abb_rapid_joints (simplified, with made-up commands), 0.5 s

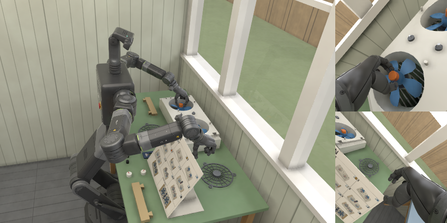R joints 88 111 -68 104 109 -74 -21, 290 -549 1148, 0 0 -100, 97 25 0, 47, tips 15 16 124, 24 77 126, 6 77 125, -10 40 66, -22 39 59. L joints 67 60 -85 104 51 -47 40, 494 259 899, 0 0 -100, -96 28 0, 37, tips 15 -22 124, 23 -73 126, 6 -73 126, -10 -40 66, -21 -39 60. Torso joints 352. Base. Camera -201 -1441 2006, 28 79 -54, 95 -29 6
T_ROB_R: MoveAbsJ [88.0,111.3,-68.3,103.5,108.6,-73.8,-21.1], v10, fine, tool0;
T_ROB_R: g_MoveTo 46.6;
T_ROB_R: Set_thumb [15.1,15.7,123.9];
T_ROB_R: Set_index [24.1,77.2,125.8];
T_ROB_R: Set_middle [6.4,77.5,125.1];
T_ROB_R: Set_ring [-9.6,40.0,65.7];
T_ROB_R: Set_little [-21.5,38.9,59.4];
T_ROB_L: MoveAbsJ [67.1,60.4,-85.4,104.3,51.5,-46.9,40.3], v10, fine, tool0;
T_ROB_L: g_MoveTo 36.7;
T_ROB_L: Set_thumb [15.0,-21.5,124.1];
T_ROB_L: Set_index [23.4,-72.9,125.7];
T_ROB_L: Set_middle [6.2,-73.4,125.6];
T_ROB_L: Set_ring [-9.9,-40.1,66.1];
T_ROB_L: Set_little [-21.4,-39.1,59.6];
Set_torso [352.2];
Set_base [0.0,0.0,0.0];

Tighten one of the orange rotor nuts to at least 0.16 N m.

T_ROB_R: MoveAbsJ [88.0,111.3,-68.4,103.5,108.6,-73.7,-21.2], v10, fine, tool0;
T_ROB_R: g_MoveTo 46.9;
T_ROB_R: Set_thumb [14.9,15.7,123.8];
T_ROB_R: Set_ring [-9.6,40.0,65.3];
T_ROB_R: Set_little [-21.4,39.0,58.7];
T_ROB_L: MoveAbsJ [61.6,45.1,-77.4,103.5,32.2,-93.2,100.0], v150, fine, tool0;
T_ROB_L: g_MoveTo 36.9;
T_ROB_L: Set_thumb [15.1,-21.3,124.2];
T_ROB_L: Set_middle [5.7,-73.5,125.6];
T_ROB_L: Set_ring [-9.9,-40.2,65.9];
T_ROB_L: Set_little [-20.8,-38.8,59.7];
Set_base [0.1,0.0,0.0];
